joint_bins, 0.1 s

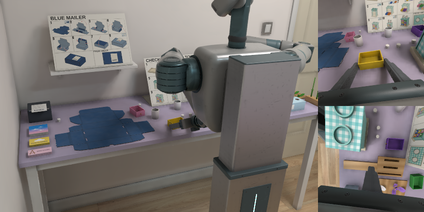R joints 83 55 -80 109 -93 95 -36, 569 -325 157, 0 0 -100, 100 -2 0, 0. L joints 86 -19 -147 132 -138 115 -1, 437 44 21, 85 15 -50, 17 -98 0, 91. Torso joints 702. Base. Camera -929 627 762, 87 -30 -39, -32 -95 1

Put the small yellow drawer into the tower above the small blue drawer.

128 128 128 128 128 128 128 0 130 124 131 132 137 128 137 180 128 128 128 128
